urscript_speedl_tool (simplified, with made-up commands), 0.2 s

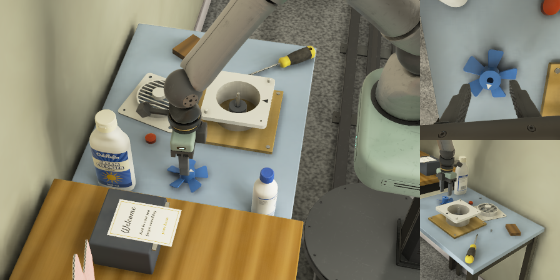R -49 1130 890, 0 100 0, 12 0 99, 53. Camera 1932, 0 77 64, 100 0 0

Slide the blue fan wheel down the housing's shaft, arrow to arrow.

speedl(in_tool([0.000, 0.000, 0.005, 0.00, 0.00, 0.00]), a=5)
rq_move(138)
